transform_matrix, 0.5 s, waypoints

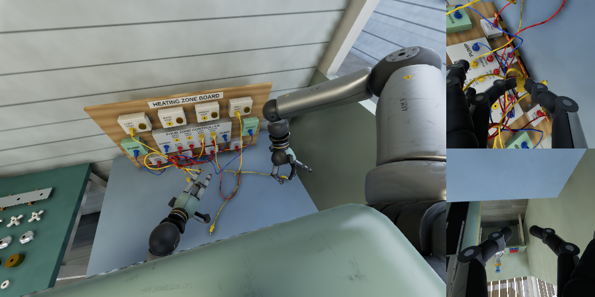R 328 -346 187, -57 -14 -81, 13 -99 8, 25, tips 0 -22 145, 23 102 129, 0 21 146, -23 103 129. L 375 29 186, 73 -39 -56, -34 51 -79, 6, tips 0 13 143, 23 -79 145, 0 -11 146, -23 -77 145. Base. Camera 125 -19 776, 58 -15 -80, -24 -97 0
right matrix: 0.812 0.127 -0.570 0.328 0.059 -0.989 -0.136 -0.346 -0.580 0.077 -0.811 0.187; gripper: 0.025; thumb: 0.000 -0.022 0.145; index: 0.023 0.102 0.129; middle: 0.000 0.021 0.146; ring: -0.023 0.103 0.129
left matrix: -0.596 -0.336 0.729 0.375 -0.767 0.508 -0.393 0.029 -0.238 -0.793 -0.560 0.186; gripper: 0.006; thumb: 0.000 0.013 0.143; index: 0.023 -0.079 0.145; middle: 0.000 -0.011 0.146; ring: -0.023 -0.077 0.145
base: 0.000 0.000 0.000

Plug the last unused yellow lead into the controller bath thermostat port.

right matrix: 0.812 0.127 -0.569 0.328 0.059 -0.989 -0.136 -0.346 -0.580 0.077 -0.811 0.187; thumb: 0.000 -0.022 0.144; index: 0.023 0.101 0.130; middle: 0.000 0.020 0.146
left matrix: -0.783 0.072 0.617 0.397 -0.373 0.740 -0.560 0.042 -0.497 -0.669 -0.553 0.228; gripper: 0.000; thumb: 0.000 -0.022 0.120; middle: 0.000 0.039 0.100; ring: -0.023 -0.078 0.145
